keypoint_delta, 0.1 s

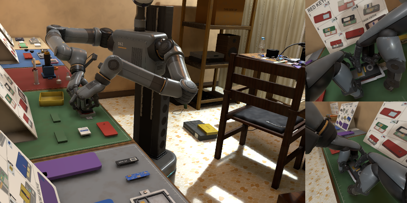R -256 418 1104, 51 85 -16, -42 8 -91, 38, tips 17 9 123, 27 83 125, 6 44 75, -13 40 67. L -252 435 1052, -9 98 15, 79 -2 61, 26, tips 17 -17 108, 26 -74 109, 6 -44 69, -13 -41 61. Base. Camera 450, 2 34 94, 100 -6 0

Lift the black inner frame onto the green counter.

R500502499498501499502502507t500499500i500498500m500500500r500500500 L500498500488501491512501509t500496499i500504499m500500500r500500500 B500500500
